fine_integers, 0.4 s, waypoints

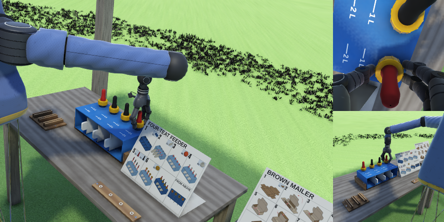R 758 -313 188, 0 1 -100, 100 3 0, 53, tips 0 -38 177, 15 38 178, -15 36 178. Base. Camera -664 -1280 1093, 79 45 -43, 55 -83 14
75758,-31326,18776,-21800,-22561,-61,5252,0,-3795,17651,1517,3812,17823,-1517,3602,17814,0,0,0

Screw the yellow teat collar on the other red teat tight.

75744,-31301,18769,-21773,-22587,-55,6520,0,-4398,17651,1517,4326,17821,-1517,4269,17813,-4,-33,-8
